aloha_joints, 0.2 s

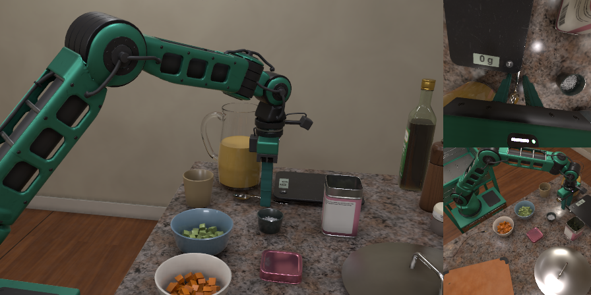R joints -41 36 10 76 17 67 34, 743 430 12, 0 0 -100, 1 -100 0, 32. Camera 786 -543 491, -15 93 -34, 99 16 1
[-0.724, 0.626, 0.173, 1.328, 0.289, 1.172, 0.586, 0.25]

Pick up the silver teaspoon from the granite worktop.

[-0.723, 0.627, 0.174, 1.330, 0.288, 1.168, 0.587, 0.00]
